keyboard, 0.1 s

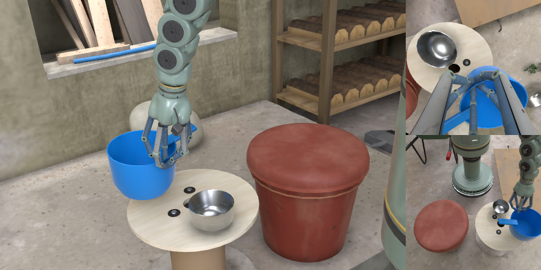R -124 508 883, -18 97 16, -72 -24 65, 2, tips 0 -4 190, 8 -3 190, 5 7 190, -5 7 190, -8 -3 190. Camera 969, -3 45 89, 100 7 0

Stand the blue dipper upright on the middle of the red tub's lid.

> d19 r2 w9 z27
